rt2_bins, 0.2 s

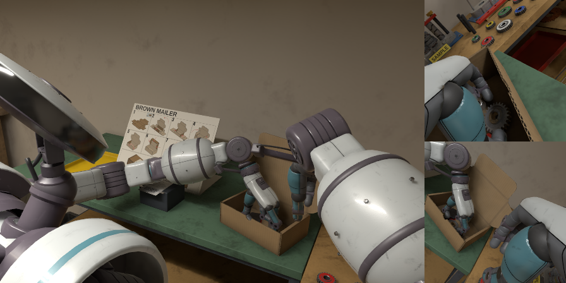R 556 -311 1085, 13 4 -99, 96 26 14, 36, tips 21 30 153, 30 86 155, 6 86 155. L 736 -137 858, 0 -1 -100, 18 98 -1, 34, tips 23 -21 139, 23 -96 141, 9 -55 88. Base. Camera -108 -528 1470, 77 53 -34, 58 -82 3

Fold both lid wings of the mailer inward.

0 128 128 128 128 128 128 178 128 128 128 128 128 128 128 128 128 127 128 153 128 128 128 182 128 128 128 128 128 128 128 128 130 128 128 128
